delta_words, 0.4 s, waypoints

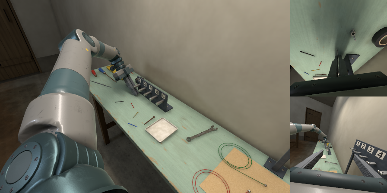R 408 197 93, -34 11 93, 93 -12 35, 128. L -58 522 754, 49 82 -30, 53 0 85, 4. Camera 537, 0 59 81, 100 0 0

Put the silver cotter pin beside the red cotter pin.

R right 0 tipaway 0 L left 9 up 5 near 3 tipaway 0 close 4
